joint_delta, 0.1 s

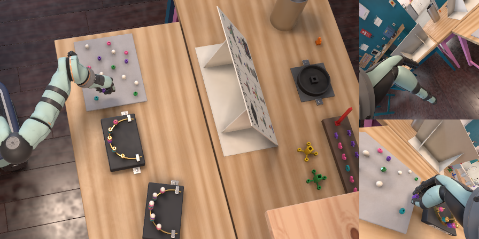R joints 67 84 -47 116 86 -92 97, 553 -331 60, 0 0 -100, 95 -32 0, 4, tips 13 30 104, 20 48 105, 5 46 105. L joints 108 75 -45 104 131 -128 99, 513 226 314, 0 0 -100, -100 0 0, 81, tips 13 10 103, 18 -89 104, 3 -90 105. Torso joints 161. Base. Camera 341 -1144 1874, 21 32 -92, 93 -34 9

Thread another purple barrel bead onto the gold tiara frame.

R478577533478545558407496t501509497i499495498m499496498 L500499500499499500500500 B500500500
